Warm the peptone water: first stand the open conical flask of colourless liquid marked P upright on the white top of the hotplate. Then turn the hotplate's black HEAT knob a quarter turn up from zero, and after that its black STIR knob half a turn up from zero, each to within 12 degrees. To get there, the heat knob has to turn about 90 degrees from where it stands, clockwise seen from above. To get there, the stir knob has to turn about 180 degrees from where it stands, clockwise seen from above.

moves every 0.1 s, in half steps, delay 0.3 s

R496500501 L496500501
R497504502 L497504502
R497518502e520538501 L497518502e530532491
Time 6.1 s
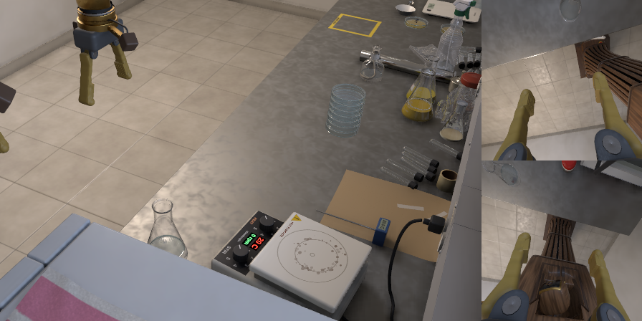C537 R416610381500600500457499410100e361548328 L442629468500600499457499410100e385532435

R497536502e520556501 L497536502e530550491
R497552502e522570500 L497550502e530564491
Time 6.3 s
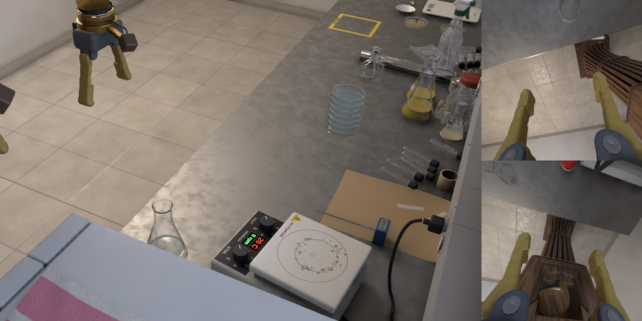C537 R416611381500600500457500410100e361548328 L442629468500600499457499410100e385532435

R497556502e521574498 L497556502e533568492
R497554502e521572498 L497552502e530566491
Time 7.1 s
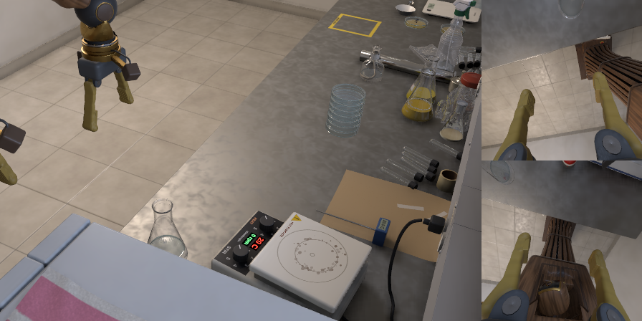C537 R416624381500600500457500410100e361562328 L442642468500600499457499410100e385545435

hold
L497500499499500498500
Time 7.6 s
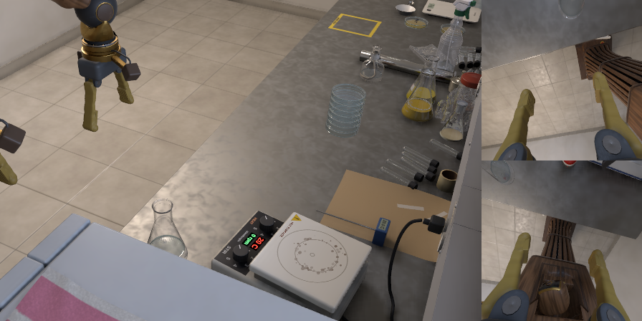C537 R416624381500600500457500410100e361562328 L442643468500600499457499410100e385546435

L535520452482516466492
L538520450481518465500
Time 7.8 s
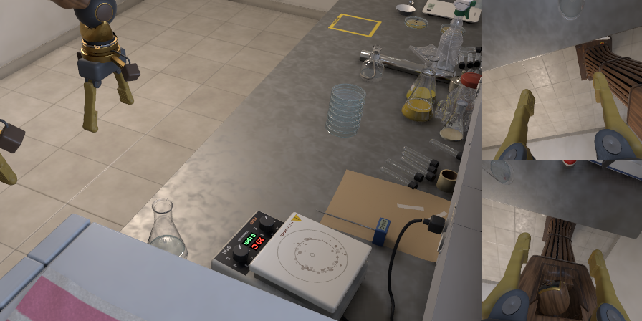C537 R416624381500600500457500410100e361562328 L443643466503600498455499411100e384545437

L538520450478518464497
L537522451476518465500e541504605
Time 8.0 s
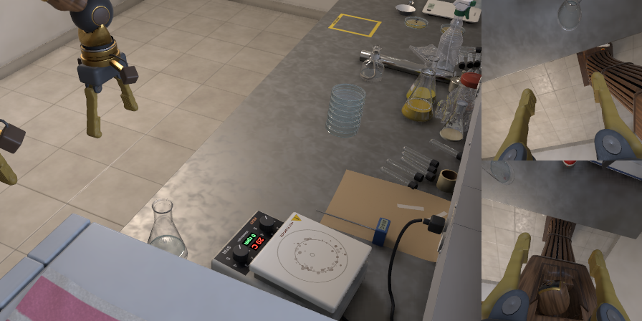C537 R416624381500600500457500410100e361562328 L446645462513599493451500413093e382543442

L537522451476518465497e552516629
L535524452475516466500e562536651
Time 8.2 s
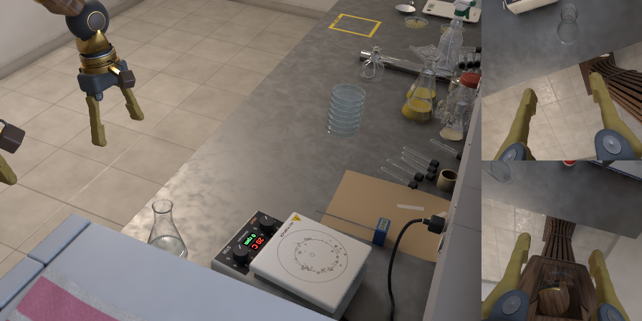C537 R416624381500600500457500410100e361562328 L449647459520597488448500415092e382542445

L532524454477516470500e571550643
L520516472484510480500e564542575
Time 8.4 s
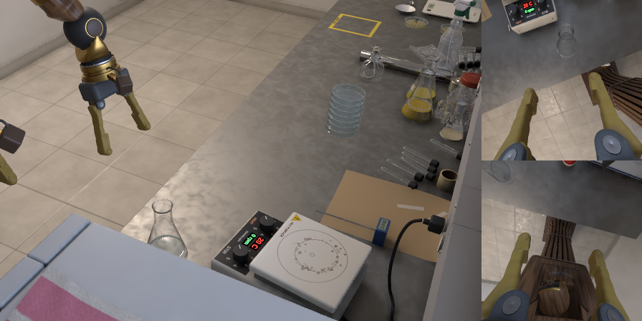C537 R416624381500600500457500410100e361562328 L452649454529594479443500418089e382541456

Le547520502
L502490496e534500443
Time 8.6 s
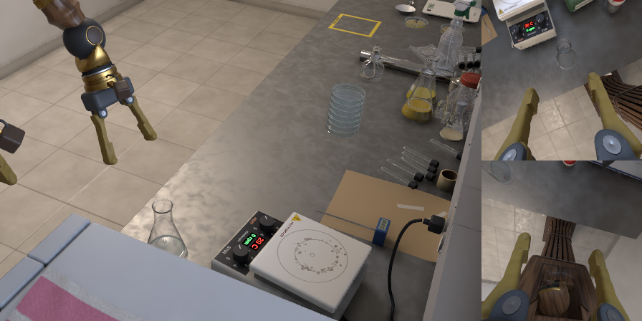C537 R416624381500600500457500410100e361562328 L456651449536588471438500421086e385542470

Le537494402
Le545496370
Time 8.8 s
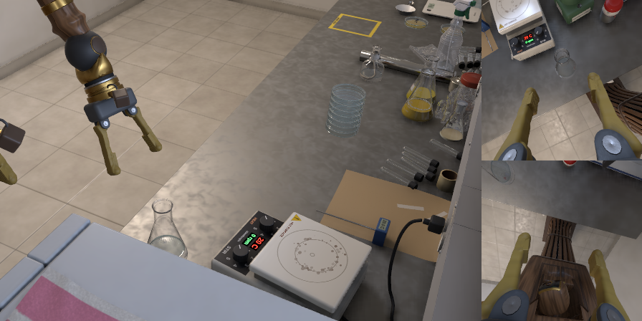C537 R417624381500600500457500410100e361562328 L458655446541584464435499424086e389547482

Le549504352
Le549516345
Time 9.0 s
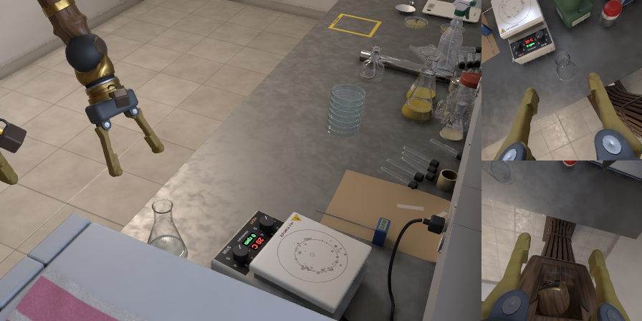C537 R416624381500600500457500410100e361562328 L459653445542583463435499424086e388546480

L496502501e549528345
Le548542351
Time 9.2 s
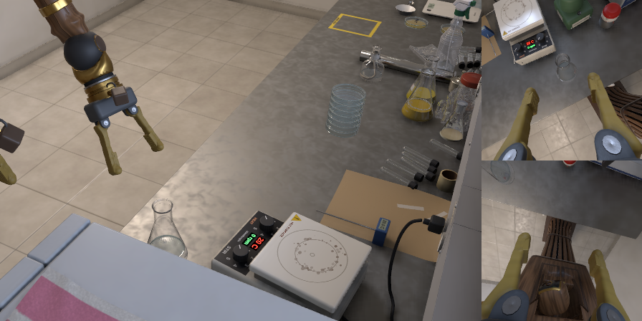C537 R416624381500600500457500410100e361562328 L459653445543583463435500424086e389544472

L499502498498502497497e549550367
L509512484490508490500e561550422
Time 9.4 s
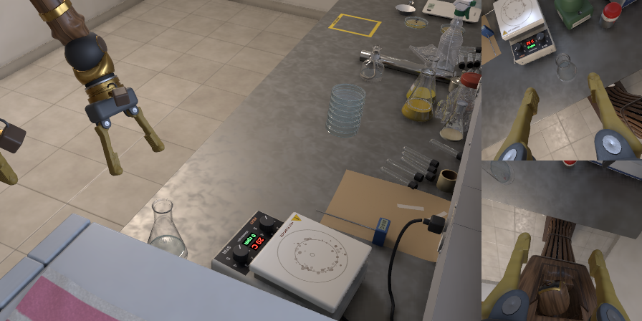C537 R416624381500600500457500410100e361562328 L459653445543583463435500424086e391544453

L520524469482512481497e575548482
L527534465476514475500
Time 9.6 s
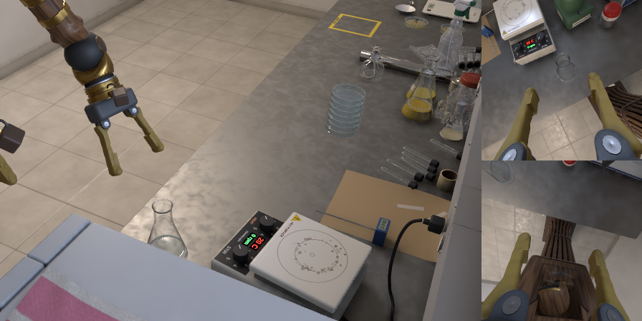C537 R416624381500600500457500410100e361562328 L459653445543583463435500424086e392545447

L529538468479512476500
L522534475486508483500
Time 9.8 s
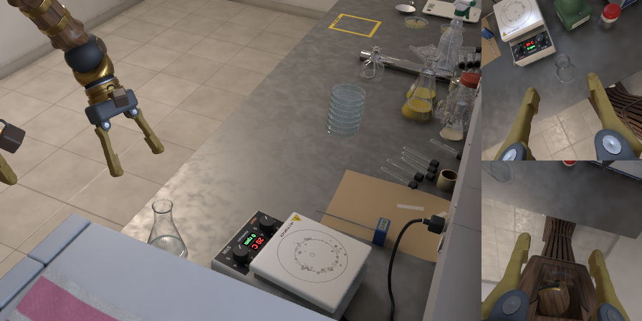C537 R416624381500600500457500410100e361562328 L459654444544581461434500425083e395549439

L515528483
L508520490
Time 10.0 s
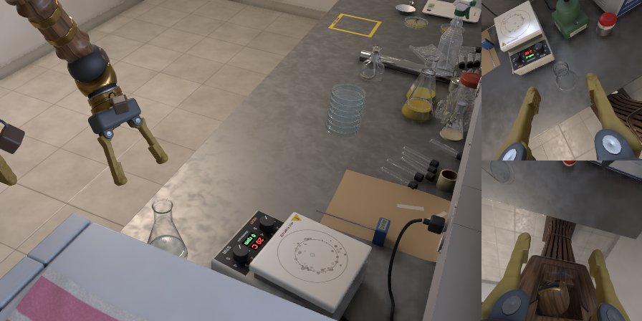C537 R416624381500600500457500410100e361562328 L463658440548573452430499429080e404553443

L504512495
hold
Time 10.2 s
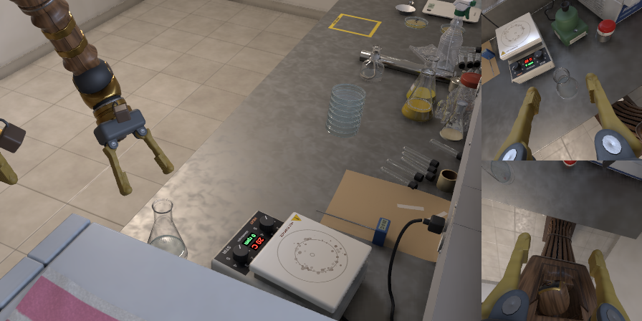C537 R416624381500600500457500410100e361562328 L465660438550569448428500430080e407555443

L497502499
hold
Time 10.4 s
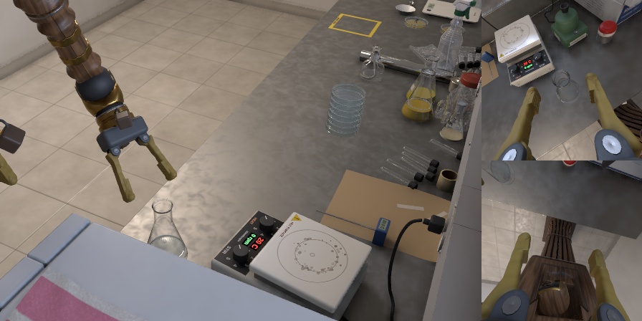C537 R416624381500600500457500410100e361562328 L466662436551568447428500431080e409557443

hold
hold
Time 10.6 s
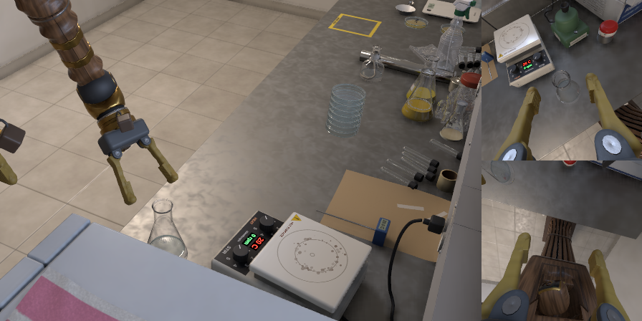C537 R416624381500600500457500410100e361562328 L466663436551568447428500431080e410557443

hold
hold
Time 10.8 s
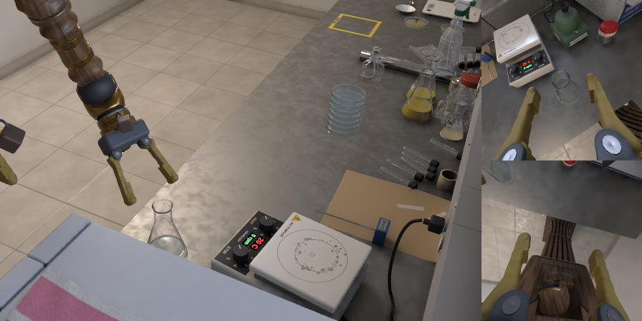C537 R416624381500600500457500410100e361562328 L466663436551568447428500431080e410558443

L493498505
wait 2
L495498503
